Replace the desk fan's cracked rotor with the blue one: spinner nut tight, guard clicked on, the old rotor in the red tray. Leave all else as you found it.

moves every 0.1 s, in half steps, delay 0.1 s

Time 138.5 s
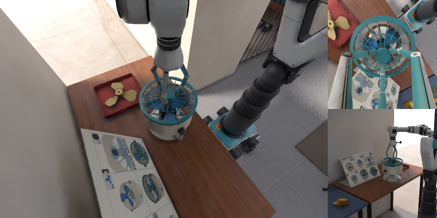C557 R508608331500600500573500431040t500475699i524514699m477514699e503541419

R504514499500512500500
R504514499500512500500
R504514499500510500500
R502514499500510500500
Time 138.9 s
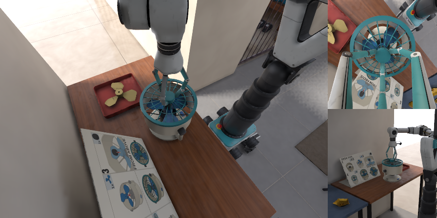C557 R508611330500600500568500427040t500475699i524514699m477514699e503542419

R503514501501512502500
R504514501501512502500
R504516501500510500500
R504516499500506500500
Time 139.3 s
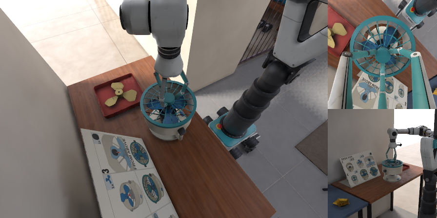C557 R508614331499600500563501422040t500474699i523513699m477513699e503543419

R504516499500504500500i471484489m529483489
R504520499t500524493i469484488m530482488
R504524499t500525492i468484488m531481487
R504526499t500528491i467482487m532481487
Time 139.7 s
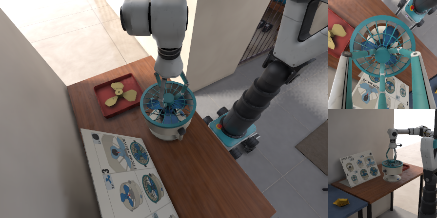C557 R508614331499600500561500421040t500474699i524512698m477513698e503544419

Rt500529490i465481486m534481486
R504518499t500532489i462480484m537479484
R504510499t500534488i460479483m539478483
R504502499t500535487i459478482m540477482
